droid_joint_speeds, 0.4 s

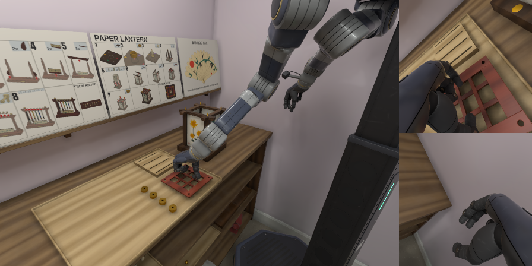R joints -97 76 139 131 -24 -33 -30, 303 -199 218, 0 0 -100, 83 -56 0, 34, tips 15 23 125, 24 71 126, 6 71 125, -10 40 67, -21 39 60. L joints -32 38 140 91 16 -64 -101, 291 388 33, 1 0 -100, -94 -34 -1, 32, tips 15 -14 108, 16 -79 109, 6 -43 74, -10 -40 66, -21 -39 59. Torso joints 726. Base. Camera -255 693 498, 76 -49 -41, -53 -85 3

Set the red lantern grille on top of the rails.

[0.00, 0.00, 0.00, 0.00, 0.00, 0.00, 0.00, 0.65, 0.000, 0.000, 0.000, 0.000, 0.000, 0.000, 0.000, 0.000, 0.000, 0.000, 0.000, 0.000, 0.000, 0.000, 0.000, 0.01, -0.01, 0.02, -0.05, 0.02, 0.04, -0.01, 0.67, 0.000, 0.000, 0.000, 0.000, 0.000, 0.000, 0.000, 0.000, 0.000, 0.000, 0.000, 0.000, 0.000, 0.000, 0.000, 0.000, 0.000, 0.000, 0.000]
